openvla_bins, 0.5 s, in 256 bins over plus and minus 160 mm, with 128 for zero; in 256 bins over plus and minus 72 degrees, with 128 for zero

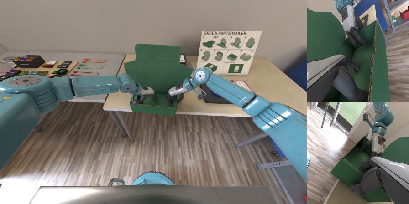R 122 2 610, 4 63 78, -98 -13 15, 18, tips 15 28 125, 21 61 125, 4 63 125. L -31 -2 641, 0 61 79, -82 45 -35, 68, tips 13 -4 124, 21 -86 125, 5 -88 125. Base. Head 0 52. Camera 1319, 0 -62 -79

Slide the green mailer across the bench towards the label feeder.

133 127 128 131 116 136 0 132 157 114 127 108 119 128 118 124 128 128 128 128 128 128 178 128 128 128 128 128 128 128 128 128 128 128 128 128 128
